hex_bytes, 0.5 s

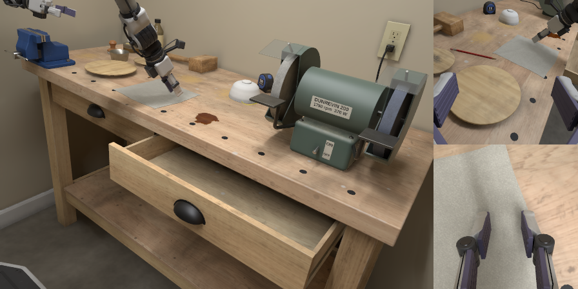R -103 396 1133, 43 84 34, 62 0 -78, 34. L -527 228 1369, 97 18 -17, -15 -11 -98, 96. Camera 1313, 5 46 89, 99 -10 0

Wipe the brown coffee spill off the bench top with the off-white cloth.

7A97E2882800800800A66800800800800800800000
